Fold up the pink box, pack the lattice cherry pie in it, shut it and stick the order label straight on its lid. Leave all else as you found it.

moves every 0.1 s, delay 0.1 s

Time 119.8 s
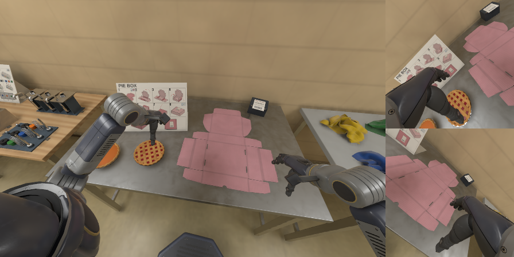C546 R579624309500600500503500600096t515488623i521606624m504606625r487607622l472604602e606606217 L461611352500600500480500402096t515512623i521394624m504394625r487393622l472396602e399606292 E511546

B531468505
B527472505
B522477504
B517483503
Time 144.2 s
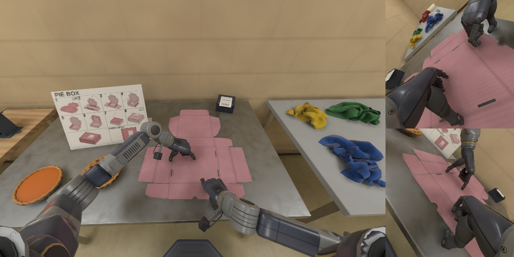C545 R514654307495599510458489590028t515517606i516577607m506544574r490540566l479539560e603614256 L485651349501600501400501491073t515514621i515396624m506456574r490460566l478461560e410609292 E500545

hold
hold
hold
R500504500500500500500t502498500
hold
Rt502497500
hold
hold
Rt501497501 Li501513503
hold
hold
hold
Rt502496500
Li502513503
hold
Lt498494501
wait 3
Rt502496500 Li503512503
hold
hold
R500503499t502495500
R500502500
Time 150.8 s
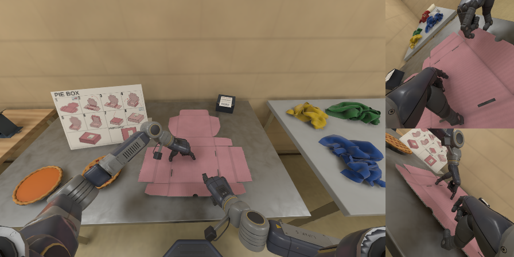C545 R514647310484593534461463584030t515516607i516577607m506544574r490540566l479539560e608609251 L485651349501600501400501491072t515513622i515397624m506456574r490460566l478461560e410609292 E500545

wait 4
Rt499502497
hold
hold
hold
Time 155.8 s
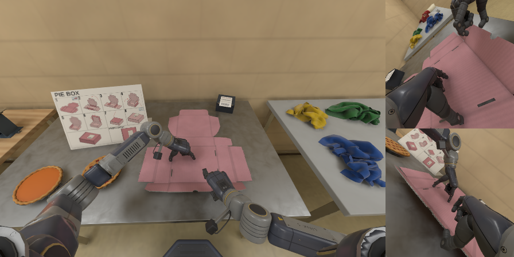C545 R514641315484593533461463584030t517515607i516577607m506544574r490540566l479539560e609608255 L485651350501600501400501491071t515513622i515397624m506456574r490460566l478461560e410609292 E500545

R500487528
R500492530 Lt501495501
R500498531499500499500
R499504531496500498500
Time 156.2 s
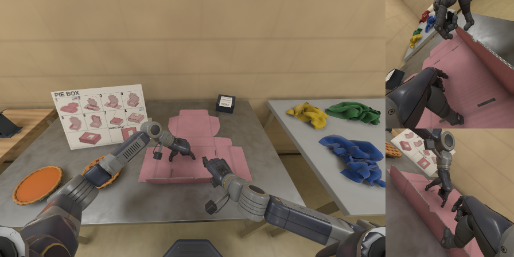C545 R514637326484593532460464584028t516518606i516577607m506544574r490540566l479539560e607607264 L485651349501600501400501491071t515513622i515397624m506456574r490460566l478461560e410609292 E500545

R499510529493500496500 L498511497
R499515526490500495500
R500519522488500494500t499498500e492485535 Li503512503
R500520518489500495500e492487529
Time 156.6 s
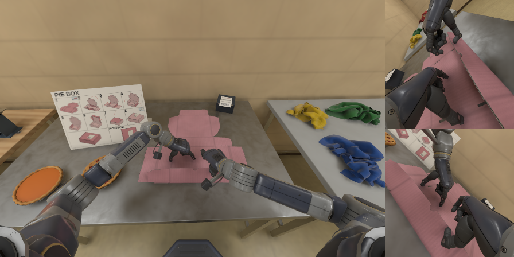C545 R514643337491598518458480589027t515519606i516577607m506544574r490540566l479539560e604602279 L485651349501600501400501491071t515513622i515397624m506457574r490460566l478461560e410609292 E500545

R500513510494500497500e495494515
Rt500498500
R501507504
hold
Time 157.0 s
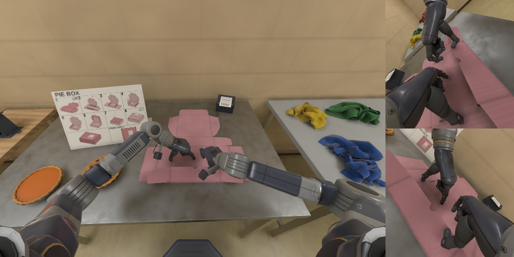C545 R513644339494599512458487590028t516517606i516577607m506544574r490540566l479539560e603599284 L485651350501600501400501491071t515513622i515397624m506456574r490460566l478461560e410609292 E500545

Rt499498500 Li504512503
hold
Rt499498500
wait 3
R501508502
hold
R501503496500500500500t498493507i499507509
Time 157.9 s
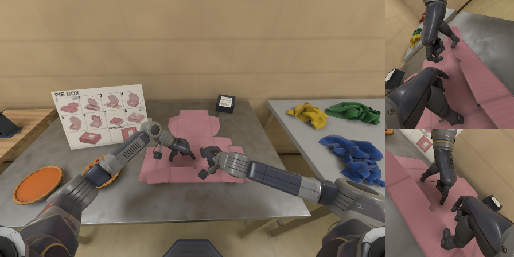C545 R513644339494599512458487590029t516516607i516577607m506544574r490540566l479539560e602599284 L485651350501600501400501491071t515513622i515397624m506456574r490460566l478461560e410609292 E500545

R503492481498499499500t497485515i499515518
R506480467495496497500t492474516i499522515 Lt501495501
R511471464492493496500t496474506i500516506e516472500
R518472465491492495500t502485500i501510499e521467496 Li502512503
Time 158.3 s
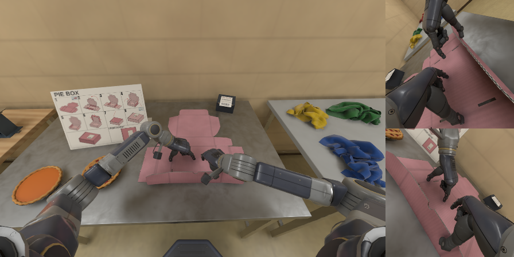C545 R516637327498600504453496588066t510491623i515601625m506544574r490540566l479539560e607593283 L485651349501600501400501491071t516513622i516397624m506456574r490460566l478461560e410609291 E500545

R527481466493494496500t505496500e525473479
R533488467495496497500i500503499e528478464
R536491467495497497500e527477456 Li502512503
R537492467495497497500 Lt500495501
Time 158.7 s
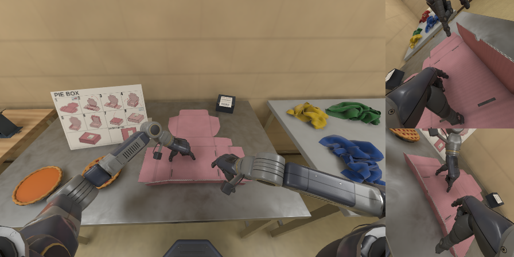C545 R530630313503600495447506584072t515487623i515605624m506544574r490540566l479539560e618582269 L485651349501600501400501491071t516513622i516397624m506456574r490460566l478461560e410609291 E500545

R537493468495497497500 Li502512503
R536494469495497497500 Lt500495501
R535497470494497497500
R529508475495497497500 Lt500495501i502512503
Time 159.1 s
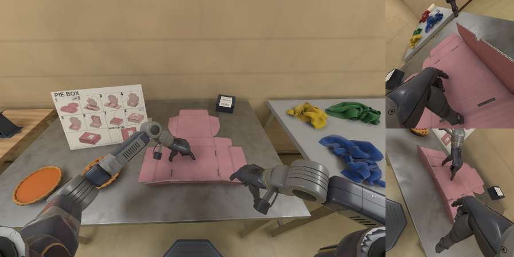C545 R545628301508599489444513582072t515487623i515605624m506544574r490540566l479539560e624574249 L485651349501600501400501491071t515513622i516397624m506456574r490460566l478461560e410609292 E500545

R515527486
R505535500 Lt500495501i502512503
R507521517 Li502512503
R509505529e502498523
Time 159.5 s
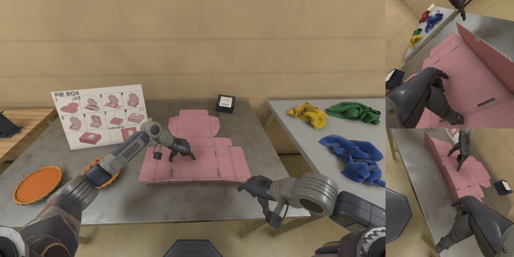C545 R552638297509599486442517580072t515487623i515605624m506544574r490540566l479539560e623574235 L485651349501600501400501492071t515513622i515397624m506457574r490460566l478461560e410609292 E500545

R505500533e502497531
R498500534
R491500533
R484500530i500501500
